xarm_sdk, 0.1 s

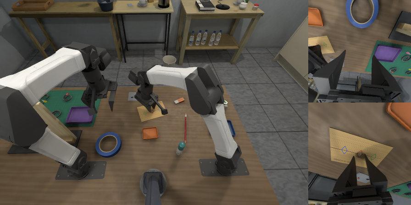R 355 2 20, 13 7 -99, -72 69 -5, 28. L 269 213 149, 3 1 -100, 2 100 1, 75. Camera -85 -2 639, 62 -1 -79, -2 -100 0
right.set_servo_cartesian([354.7, 1.8, 19.9, -177.4, 8.4, -133.3])
right.set_gripper_position(315)
left.set_servo_cartesian([269.0, 212.6, 149.0, 179.6, 1.9, 178.8])
left.set_gripper_position(850)

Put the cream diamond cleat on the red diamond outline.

right.set_servo_cartesian([356.4, 3.6, 47.0, -177.4, 10.2, -133.3])
right.set_gripper_position(656)
left.set_servo_cartesian([269.0, 212.5, 149.1, 179.6, 2.0, 178.8])
